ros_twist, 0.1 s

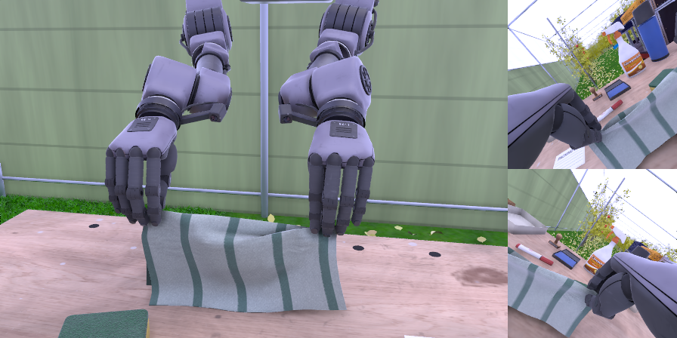R 766 -110 122, 34 5 -94, 94 -1 34, 0, tips 15 43 122, 21 55 125, 5 54 125, -11 50 122, -29 52 109. L 766 103 121, 33 -6 -94, -94 1 -33, 0, tips 13 -33 126, 20 -46 124, 5 -47 126, -11 -47 122, -28 -48 109. Base. Camera 1323 104 359, -95 -14 -29, -14 99 -1

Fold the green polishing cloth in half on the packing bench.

right_twist: {linear: {x: -0.039, y: -0.003, z: -0.049}, angular: {x: 0.17, y: 0.02, z: 0.00}}
right_gripper: {position: 0.000}
right_thumb: {thumb_x: 0.000, thumb_y: 0.000, thumb_z: 0.000}
right_index: {index_x: 0.000, index_y: 0.000, index_z: 0.000}
right_middle: {middle_x: 0.000, middle_y: 0.000, middle_z: 0.000}
right_ring: {ring_x: 0.000, ring_y: 0.000, ring_z: 0.000}
right_little: {little_x: 0.000, little_y: 0.000, little_z: 0.000}
left_twist: {linear: {x: -0.031, y: 0.003, z: -0.050}, angular: {x: -0.17, y: -0.02, z: -0.09}}
left_gripper: {position: 0.000}
left_thumb: {thumb_x: 0.000, thumb_y: 0.000, thumb_z: 0.000}
left_index: {index_x: 0.000, index_y: 0.000, index_z: 0.000}
left_middle: {middle_x: 0.000, middle_y: 0.000, middle_z: 0.000}
left_ring: {ring_x: 0.000, ring_y: 0.000, ring_z: 0.000}
left_little: {little_x: 0.000, little_y: 0.000, little_z: 0.000}
cmd_vel: {linear: {x: 0.000, y: 0.000}, angular: {z: 0.00}}
